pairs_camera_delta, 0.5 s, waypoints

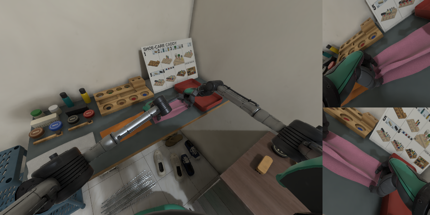R 150 -23 738, -13 71 69, -54 -64 55, 25, tips 15 19 124, 15 75 126, 6 43 74, -10 40 66, -21 39 59. L -31 43 663, 4 63 77, 53 64 -55, 25, tips 15 -19 124, 15 -75 126, 6 -43 74, -10 -40 66, -22 -39 59. Base. Head -12 42. Camera 515, 1 -72 -70

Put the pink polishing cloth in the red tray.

R: position x=+5 y=+6 z=-6 rotation rx=-0.1 ry=+0.0 rz=+0.0 grip=+1 thumb thumb_x=+0 thumb_y=-1 thumb_z=+0 index index_x=+0 index_y=-1 index_z=+0 middle middle_x=+0 middle_y=+0 middle_z=+0 ring ring_x=+0 ring_y=+0 ring_z=+0 little little_x=+0 little_y=+0 little_z=+0 | L: position x=+3 y=+2 z=-4 grip=+1 thumb thumb_x=+0 thumb_y=+0 thumb_z=+0 index index_x=+0 index_y=+1 index_z=+0 middle middle_x=+0 middle_y=+0 middle_z=+0 ring ring_x=+0 ring_y=+0 ring_z=+0 little little_x=+0 little_y=+0 little_z=+0 | base forward=+0 left=+0 turn_left=+0.0 | head pan=-0.1 tilt=+0.0
